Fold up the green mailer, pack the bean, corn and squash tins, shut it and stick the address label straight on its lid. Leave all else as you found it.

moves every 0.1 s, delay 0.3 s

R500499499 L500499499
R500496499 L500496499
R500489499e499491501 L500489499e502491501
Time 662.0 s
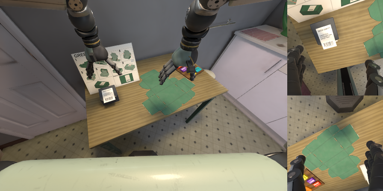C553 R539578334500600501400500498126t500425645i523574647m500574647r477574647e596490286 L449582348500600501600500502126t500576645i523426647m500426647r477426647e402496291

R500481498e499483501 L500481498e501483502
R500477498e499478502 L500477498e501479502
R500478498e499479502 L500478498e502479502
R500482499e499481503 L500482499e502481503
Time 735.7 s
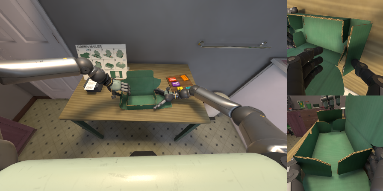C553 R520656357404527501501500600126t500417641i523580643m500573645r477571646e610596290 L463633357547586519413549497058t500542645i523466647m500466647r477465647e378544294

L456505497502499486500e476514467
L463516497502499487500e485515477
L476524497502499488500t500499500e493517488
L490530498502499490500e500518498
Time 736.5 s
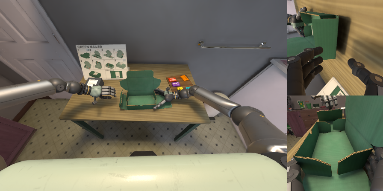C553 R520657357404528501501500600126t500417641i523580643m500573645r477571646e610596290 L441642356574563523436576500053t500537645i523466647m500466647r477465647e364556275

L531492500500500496500
L530490501501499498500
Rr500496501 L529492501
L528496500502499500500i500499500
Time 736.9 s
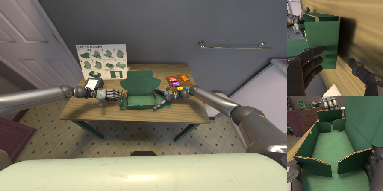C553 R520657357404528501501500600126t500417641i523580643m500573645r477571646e610596290 L452646356580555523444583500053t500537645i523466647m500466647r477465647e367563280

L527498500503498500500
L526500500504497505500e508499512
L524502499504495515500
L521503499504495521500
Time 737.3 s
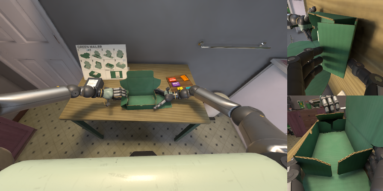C553 R521657357404528501501500600126t500417641i523580643m500574645r477571645e610596290 L464644357580554526444583501053t500536645i523464647m500466647r477465647e369565283

L515504499503496520500i500501500
L508504499502497514500
L503502499501499507500t500501501i500501500
hold
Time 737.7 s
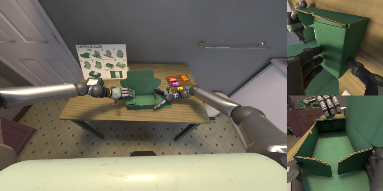C553 R521657357404528501501500600126t500417641i523581643m500574645r477571645e610596290 L471645357565568534427569501052t500535644i523464647m500466647r477465647e372561288

hold
Rm500494502r500494502 Li500501500
Rt500508504i500498501m500492503r500491503 Lt500501501
Rt500511505i500496502m500490503r500488503
Rt500512505i500495502r500488503
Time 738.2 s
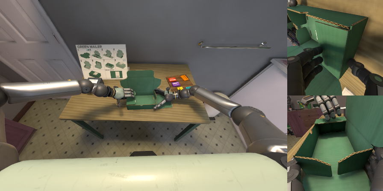C553 R521657357404528501501500600126t500417641i523581643m500574645r477571645e610596290 L472646357558574536421561501052t500536645i523465647m500466647r477465647e375559292

Rr500488503
hold
Rt500509504r500487503
Rt500507503i500501500m500495502r500490503
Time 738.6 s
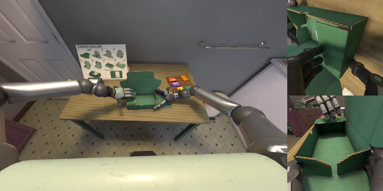C553 R521657357404528501501500600126t500419642i523576644m500571645r477570646e610596290 L472646357557574536421561501052t500536645i523465647m500466647r477465647e375559292

Rt500506503i500502499m500496502r500492502
Rt500505503i500503499m500497502r500493502
Rt500506503r500492502
Ri500501500m500495502r500491503
hold
Rt500508503 Li500502500m500502500r500502500
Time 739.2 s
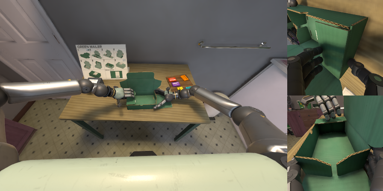C553 R521657357404528501501500600126t500418642i523578644m500572646r477570646e610596290 L472646358557574536421561501052t500536645i523465647m500466647r477465647e375559292

Rt500508504i500499501r500490503 L500503500502498501500i500505500m500505500r500505500
Rr500489503 L500505500504496502500i500509500m500509500r500508500
Rt500508504i500498501m500493502r500487503 L500506500505495503500i500500499m500511500r500511500
Rm500494502r500488503 L499506500506495503500t500499500i500501500m500507500r500508500
Rt500508504i500499500r500490503 L499506500508493505500t500493499i500501500m500500499r500500499
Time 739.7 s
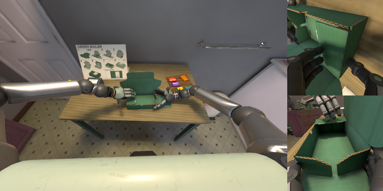C553 R521657357404528501501500600126t500419642i523578644m500572646r477570646e610596290 L472646358556574539420560500050t500536645i523467647m500468647r477468647e375559292

Ri500500499m500496501r500491502 L499506499510492507500i500503500
Rt500507503i500501499r500492502 L499505498511492508500t500492499i500506500m500499500r500499500e507507506
L499505498512492508500i500506499
Rr500490503 L499505498512492508500m500502500r500502500
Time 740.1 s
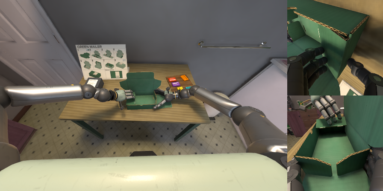C553 R521656357404528501501500600126t500418642i523577645m500571646r477570646e610596290 L472649358545572553416554499040t500533645i523470647m500475646r477474646e376562292

Rt500507504m500494502r500489503 L499505498511493508500t500496500i500504500m500503500r500502500
Rt500508504r500488503 L499504498510495508500t500496500i500504500m500503500r500503500
L499504498509496508500t500495499i500504500m500503499
Rm500495502r500490503 L500504499507497507500t500495499i500505500m500504500r500504500
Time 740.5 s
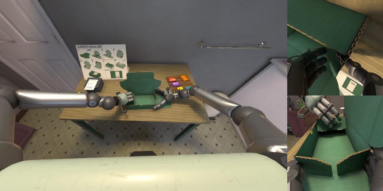C553 R520657357404528501501500600126t500419642i523577644m500572646r477570646e610596290 L471650358531566569410544497035t500528644i523474646m500475646r477475646e379567294

L500503499506498506500t500494498i500505499m500504499r500504499
Lt500494499i500505500m500504500r500505499
Rr500488503 Lt500492498i500504499m500504499r500504499
Ri500499501m500494502 Lt500492498i500504499m500504499r500504499
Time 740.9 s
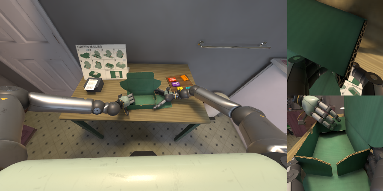C553 R521657357404528501501500600126t500419642i523577644m500572646r477570646e610596290 L471652358521561577406535497027t500524644i523479646m500479646r477479646e383570297

Lt500491498i500505499m500504499r500504499
Lt500491497i500505499m500504499
Rr500489503 L501500499500500500500t500490497i500506499r500503499
Lt500489497i500506499m500504499r500503499
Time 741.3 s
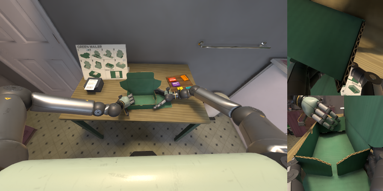C553 R521657357404528501501500600126t500419642i523577644m500572646r477570646e610596290 L471652358520560577406534497021t500522643i523481645m500483645r477482645e383571297

Rt500508503i500501499m500495501r500490502 Lt500489497i500506499r500503500
Rt500507503r500491502 Lt500488496i500506499m500505499r500503500
L502500499500500501500t500487496i500507499m500506499r500503500
Rr500490503 L502500500500500503500t500487495i500508498m500507498r500504499
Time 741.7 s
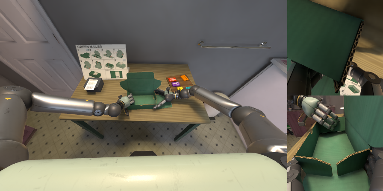C553 R521657357404528501501500600126t500419642i523577645m500571646r477570646e610596290 L470652358519560577406534497017t500520643i523483645m500485645r477486644e383571297

L501500500500501505500t500485495i500509498m500507498r500504499
L501501499500501505500m500508498r500505499
Rm500495502r500489503 L502501499500500507500t500484494i500509497m500508497
Rt500508504 L502502499500500509500t500483493i500510497m500509497r500505499e511506507
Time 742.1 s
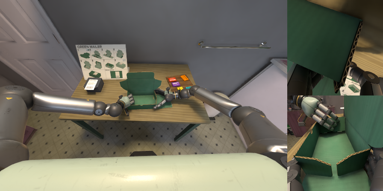C553 R521657357404528501501500600126t500419642i523577644m500571645r477570646e610596290 L470652358517561577405531497015t500519643i523484646m500486645r477488644e384571298

L502503499499500511500t500481493i500511497m500509497
L502503499499501511500t500481492i500511497m500509497r500504498
L503504499499501511500t500480492
L503504499499500512500
